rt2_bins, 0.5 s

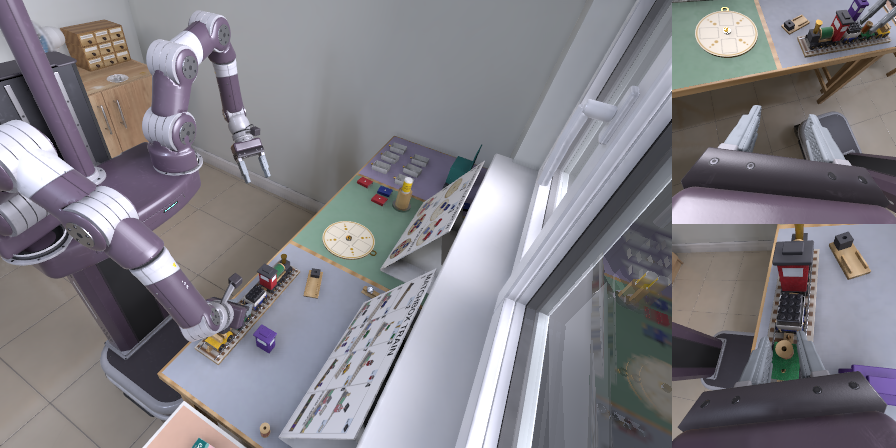R 399 26 56, -18 66 -73, 97 26 0, 36. L 154 410 154, 62 -29 -73, -43 -90 -1, 62. Base. Camera 826 -364 891, -31 67 -68, 86 49 9

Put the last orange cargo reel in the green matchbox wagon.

0 134 123 151 128 128 122 157 128 128 128 128 128 128 86 128 128 128
